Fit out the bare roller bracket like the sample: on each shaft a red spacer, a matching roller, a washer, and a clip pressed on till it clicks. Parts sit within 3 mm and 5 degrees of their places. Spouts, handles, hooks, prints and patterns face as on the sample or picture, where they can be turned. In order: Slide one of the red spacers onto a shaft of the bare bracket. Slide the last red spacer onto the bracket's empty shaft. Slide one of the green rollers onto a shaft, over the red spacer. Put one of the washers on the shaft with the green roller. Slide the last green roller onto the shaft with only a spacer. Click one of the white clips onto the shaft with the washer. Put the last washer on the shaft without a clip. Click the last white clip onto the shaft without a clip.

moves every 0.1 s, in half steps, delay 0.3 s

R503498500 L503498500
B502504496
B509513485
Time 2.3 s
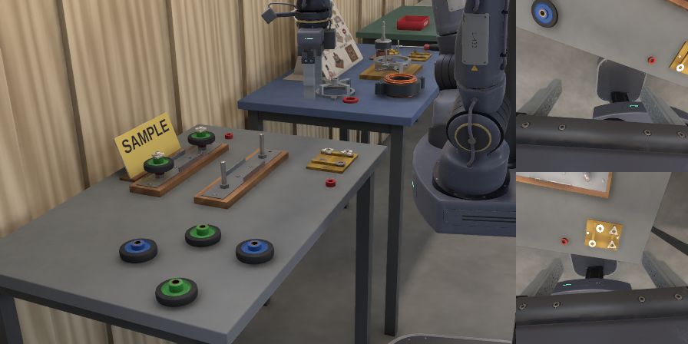C523 R531594665500600500519500598110e607528679 L524595581500600500519500598110e593530544

B518526472
B526537460
B531544452
B533547448
B532547448
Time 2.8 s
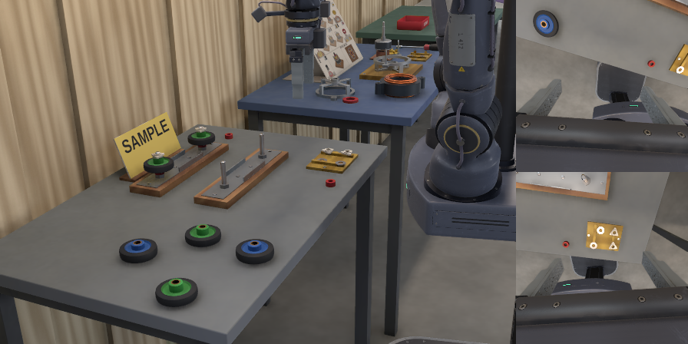C523 R527594664500600500526500597110e604528672 L514595581500600500526501596110e580530539

B528541455
B522531465
B513518479
hold
hold
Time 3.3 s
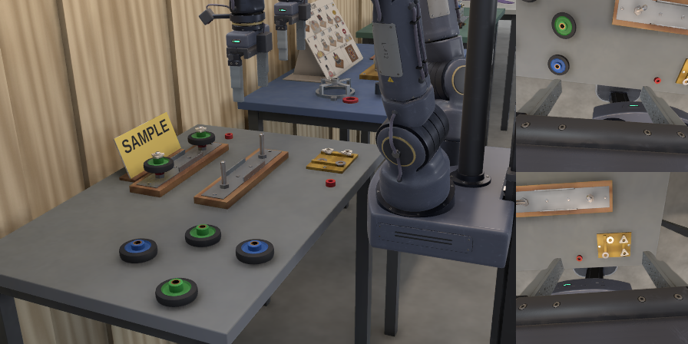C523 R515594662500600500542500591110e594528658 L488595583500600500543500590110e548530530

hold
hold
L496502498
R500500500
hold
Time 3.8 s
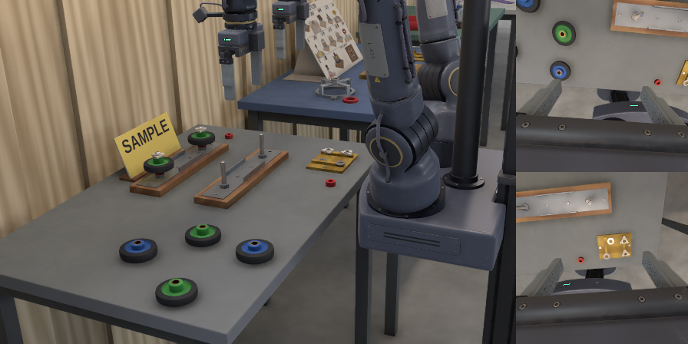C523 R516594663500600500543500590110e593528658 L488595584500600500543500590110e545530530

hold
R501508512 L513510508500500500460
R497522527 L523526518500500500460
R494540551 L540548533500500500460
R491556570 L554566545
R489564581 L563576551500500500460
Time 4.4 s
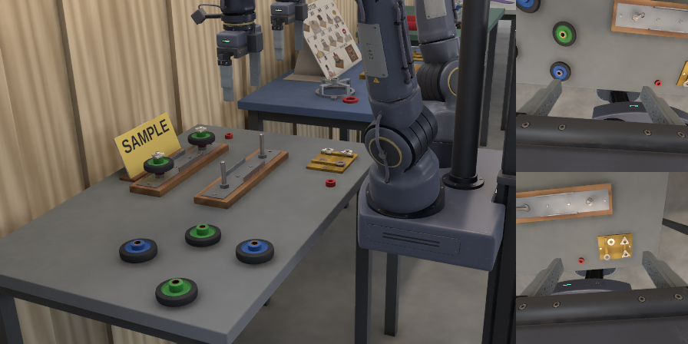C523 R515595665500600500543500590110e592528658 L489597584500600500543500590110e545530530

R489566584 L565578554500500500460
R487566585 L564578552500500500471
R487568585 L566576551
R489570584 L567578553
R488568580 L565578554
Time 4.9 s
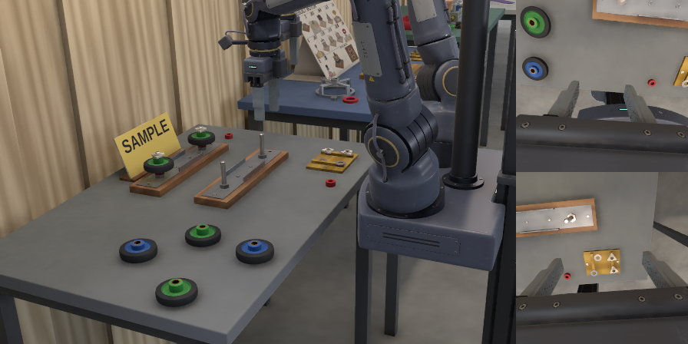C523 R512611684500600500543500590110e582532662 L503615597500600499543501590047e542530536

R491564573 L564578552
R491558560 L563576551
R495542541 L565576550
R497526524 L563576551
L558572547
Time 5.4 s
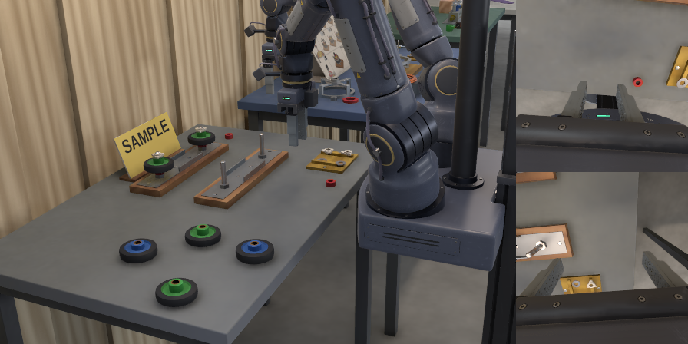C523 R508630706500600499543500590110e570540671 L522639613500600499543501590040e533531553

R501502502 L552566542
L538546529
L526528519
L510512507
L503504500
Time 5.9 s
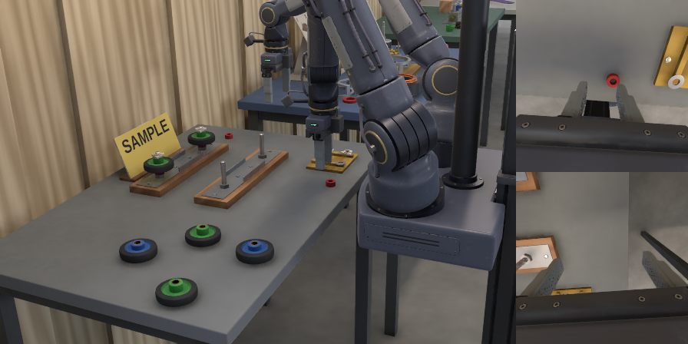C523 R507634710500600500543500590110e568542672 L536656624500600499543501590040e531536576

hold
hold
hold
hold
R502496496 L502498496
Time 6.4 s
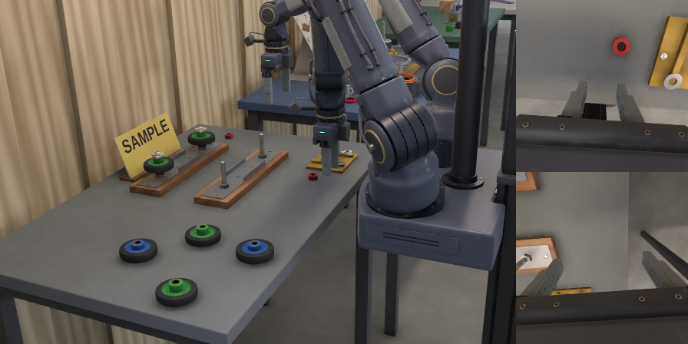C523 R507634710500600500543500590110e568542672 L537658626500600500544500590040e531537579

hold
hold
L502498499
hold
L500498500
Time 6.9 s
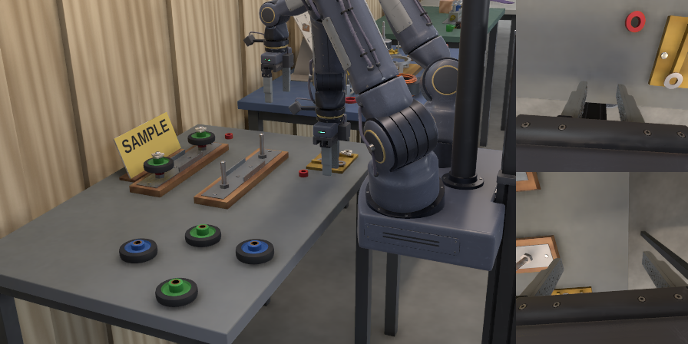C523 R507634710500600500543500590110e568541672 L537658625500600500544500590040e531537578

L491496509
L480496519
L463492538
L449488556501500502500
L445492561
L451500555
L465506537
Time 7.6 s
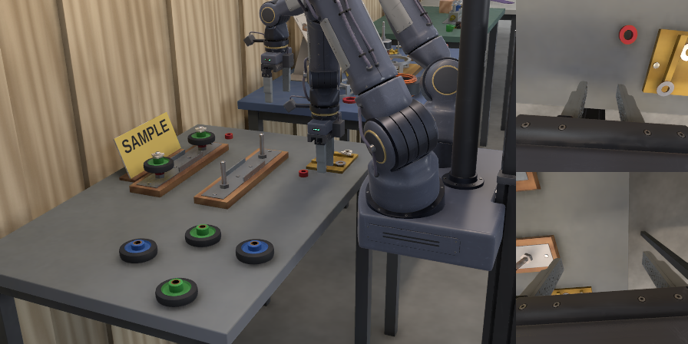C523 R507634710500600500543500590110e568542672 L530656633500600500543500590040e528539581

L478510521
R502498496 L491506509
hold
hold
hold
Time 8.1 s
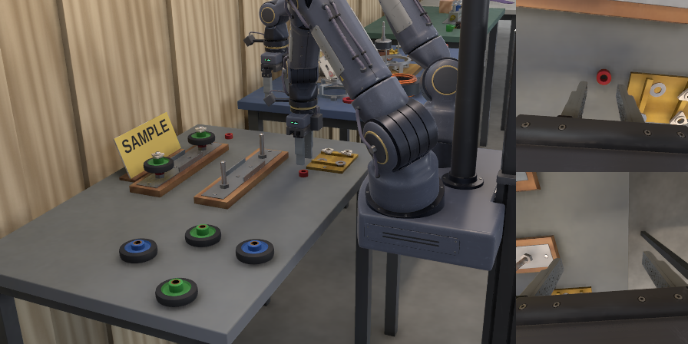C523 R507634710500600500543500590110e568541672 L521658642500600500543500590040e524544586

L503514498
L503530498
L503538498
L502532499502498499460
L502524499
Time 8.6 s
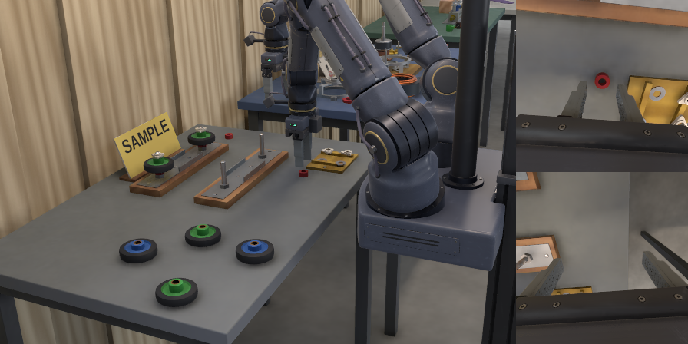C523 R507634710500600500543500590110e568541672 L522662642500600500543500590040e524545588

L502514499500500500500
hold
hold
hold
hold
